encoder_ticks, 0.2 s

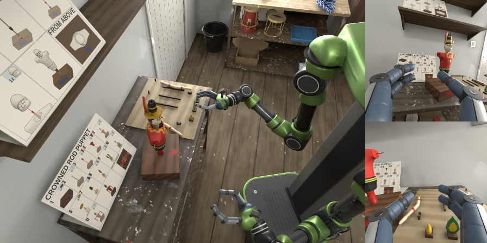R joints 48 -15 129 82 -74 25, 492 -415 927, 96 -28 0, -28 -96 1, 48, tips 0 -33 145, 12 32 147, -12 32 147. L joints 17 -6 125 99 -88 22, 521 131 997, 80 -56 20, -57 -82 1, 46, tips 0 32 146, 12 -31 147, -12 -31 146. Torso joints 457. Base. Camera 662 423 1877, -6 -60 -80, -99 14 -4
2598,1873,3515,2984,1210,2327,48,0,-33,145,12,32,147,-12,32,147,2244,1977,3469,3176,1044,2294,46,0,32,146,12,-31,147,-12,-31,146,457,0,0,2048

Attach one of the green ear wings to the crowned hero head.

2676,1853,3419,3035,1158,2203,48,0,-33,145,12,32,147,-12,32,147,2244,1977,3469,3176,1045,2293,47,0,33,145,12,-31,146,-12,-31,146,457,0,0,2048
